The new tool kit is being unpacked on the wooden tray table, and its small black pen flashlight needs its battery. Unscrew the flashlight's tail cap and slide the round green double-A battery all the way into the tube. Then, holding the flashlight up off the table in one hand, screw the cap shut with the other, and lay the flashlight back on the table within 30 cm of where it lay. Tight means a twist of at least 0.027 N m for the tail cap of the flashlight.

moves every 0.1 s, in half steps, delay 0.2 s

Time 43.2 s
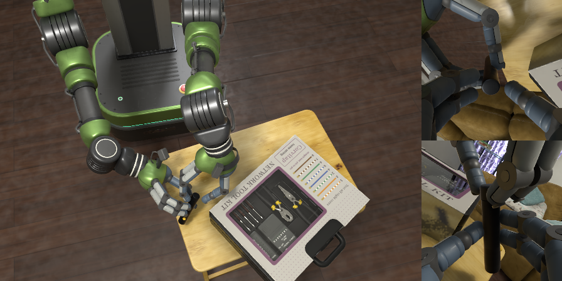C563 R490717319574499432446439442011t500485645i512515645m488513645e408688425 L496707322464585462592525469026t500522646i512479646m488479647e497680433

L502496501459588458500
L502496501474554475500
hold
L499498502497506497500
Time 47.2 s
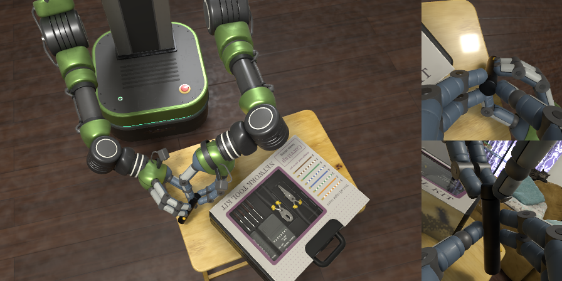C563 R490718319574499432446439442011t500485645i512514646m488513645e408688425 L495707322466586462411458485008t500512645i512487647m488487646e511674430

L499494502534408544500
L501490504519444527500
L501490504
L501494504501492503500
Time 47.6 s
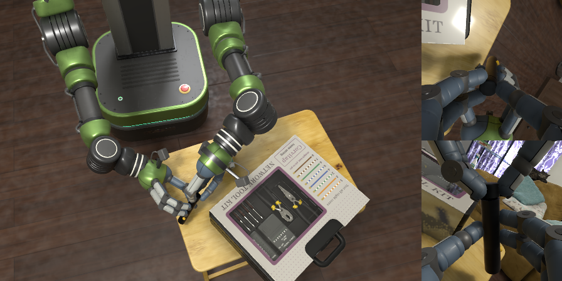C563 R490718319574499432446439442011t500485645i512514645m488513645e408688425 L496707322464585462447448433008t500512645i512487647m488487646e507684439

L499496502
hold
hold
hold
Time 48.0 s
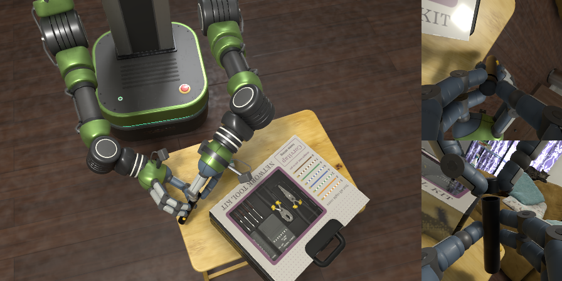C563 R490718318574499432446439442011t500485645i512514645m488513645e408688425 L496706322465585461450448431008t500512645i512487647m488487646e507685439

hold
L509482518501504498500
L516472535504510495500
L515484551509518486500
L507510559511526478500t500487495i500513495
R498496506501498496500 L501530563514532475500
